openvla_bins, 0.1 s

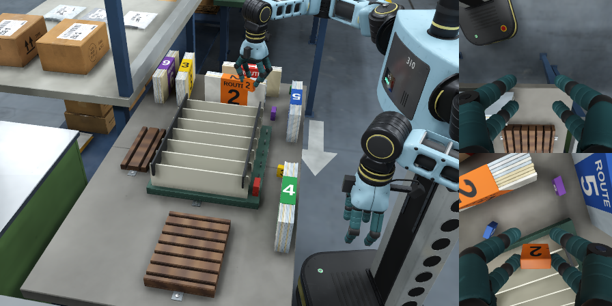R 75 -242 1372, -2 78 63, 82 37 -43, 32, tips 19 -24 131, 19 24 131, -19 25 131, -19 -25 131. L 254 145 837, -2 78 62, -17 61 -77, 43, tips 19 30 131, 19 -30 131, -19 -29 131, -19 30 132. Base. Camera 811, 2 -78 -62

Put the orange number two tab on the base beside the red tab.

130 138 115 127 139 137 75 128 128 128 128 128 128 128 128 128 128 128 128 128 128 128 128 128 128 99 128 128 128 128 128 128 128 128 128 128 128 128 128 128 128
